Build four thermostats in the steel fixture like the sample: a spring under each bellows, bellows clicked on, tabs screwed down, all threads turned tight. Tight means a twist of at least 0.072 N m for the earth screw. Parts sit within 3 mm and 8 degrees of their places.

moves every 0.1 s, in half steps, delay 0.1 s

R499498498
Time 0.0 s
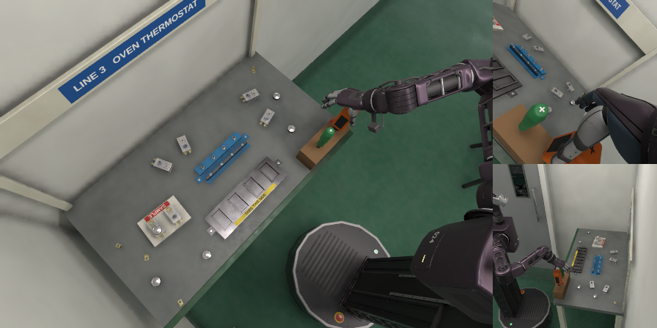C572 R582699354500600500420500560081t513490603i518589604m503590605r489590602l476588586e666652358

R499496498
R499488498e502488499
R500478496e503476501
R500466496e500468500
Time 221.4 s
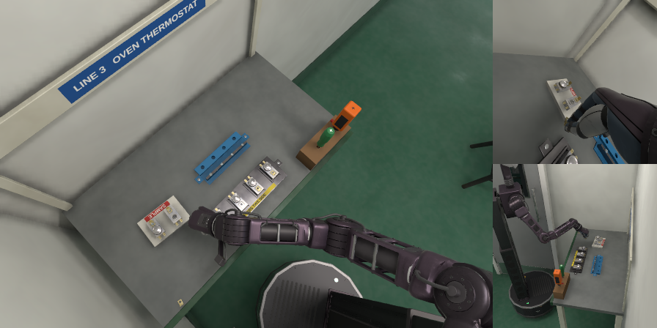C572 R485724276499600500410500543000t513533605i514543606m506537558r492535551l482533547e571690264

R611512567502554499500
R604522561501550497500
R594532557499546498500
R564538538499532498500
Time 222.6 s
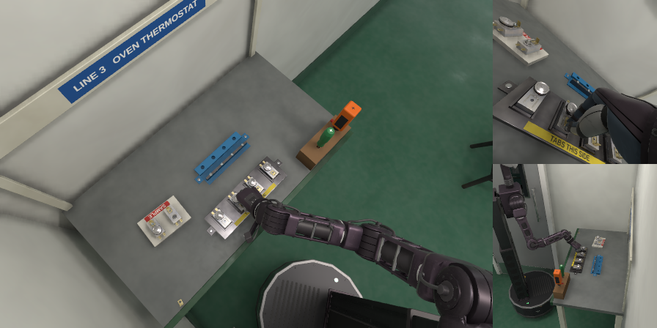C572 R514736293500600500439500580000t513533605i514543606m506537558r492535551l482533547e595697261

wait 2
R501502497505498506500
R503504496510496513500
R503504496
R501504497
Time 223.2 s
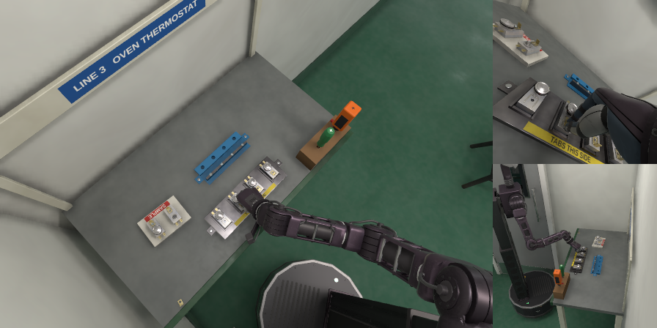C572 R514737293497600502439496579000t513533605i514543606m506537558r492535551l482533547e597697260

R499504498501500502500
R499504498
R499504498
hold
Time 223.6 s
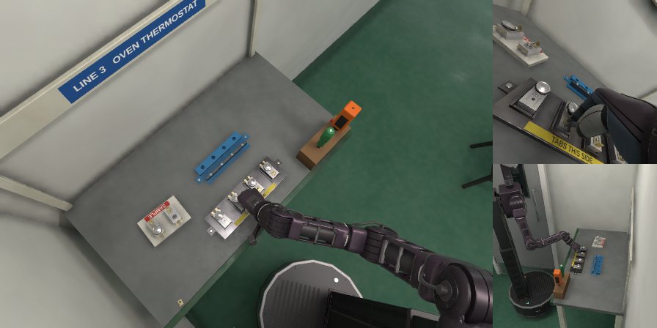C572 R514738293494600505438492578000t513533605i514543606m506537558r492535551l482533547e598697260

hold
hold
hold
hold
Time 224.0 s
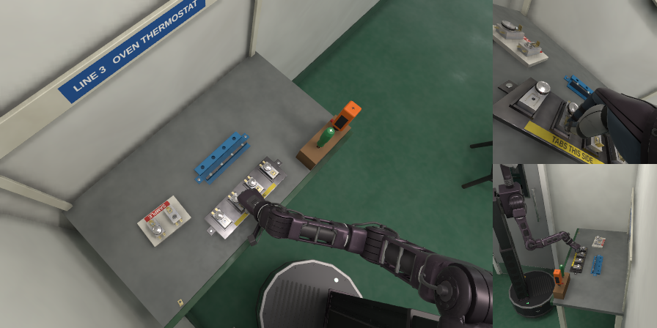C572 R514738293493600505438492578000t513533605i514543606m506537558r492535551l482533547e598697259

hold
Rt501503499i500498499
Rt500499500i500499500
Rt500498500i500502500
Rt500496500i500504500
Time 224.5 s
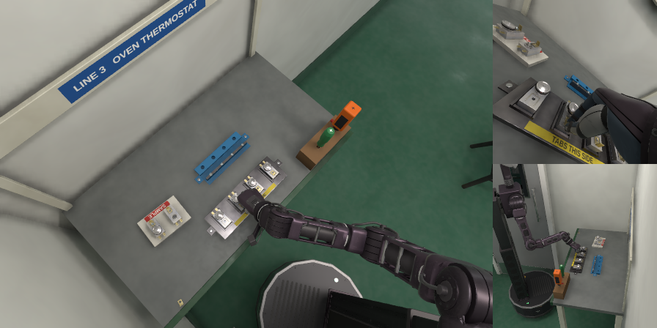C572 R514738293494600505438492578000t513533605i514543606m506537558r492535551l482533547e598697259

Rt500491500i499510500m500500501r500500501l500500501
R499498498t500493500m500500502r500500502
Rt500497500i499506500m500500503l500499502
Rr500500502l500499502
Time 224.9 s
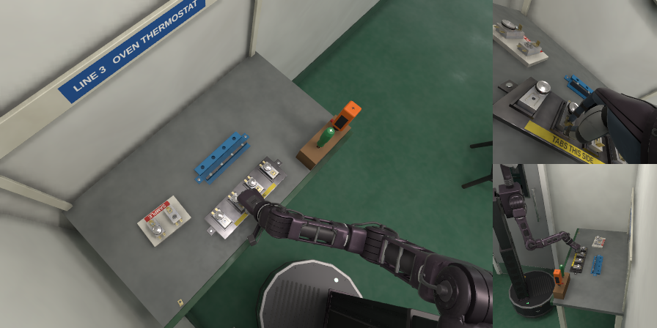C572 R514738293494600505438492578006t513526605i514551606m506537559r492535552l482533547e598697259

hold
Rm500500501r500500501l500500501
R499490498r500500501l500500501
R499476498i500499500
R496466491r500499501
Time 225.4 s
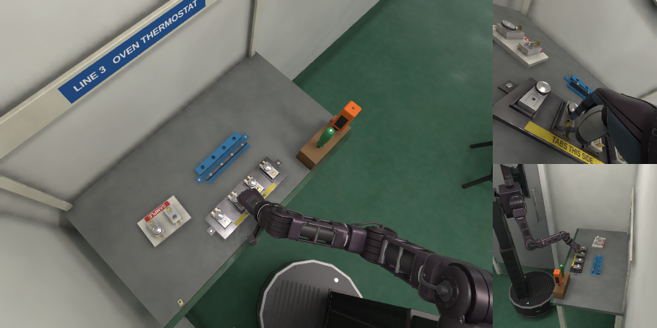C572 R514737293494600505438492578007t513526605i513553605m506537562r492534554l482533549e598697260

R487462477500496500500
R476466458499492498500
R464474442499490498500
R455484428499488498500
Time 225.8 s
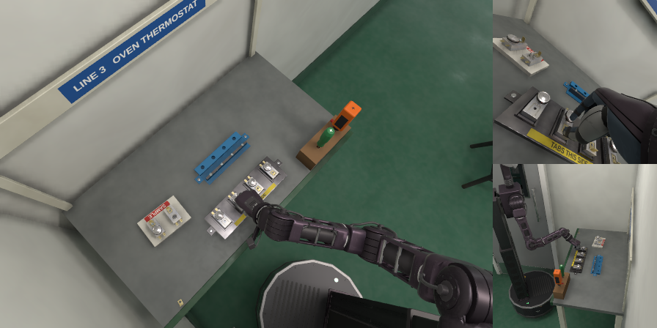C572 R511731289494600505436492577006t513526605i513552606m506537562r492534555l482532550e596697259

R451490419499486498500
R445496411498484496500e451502472
R439502405498482496500
R436506398498482496500
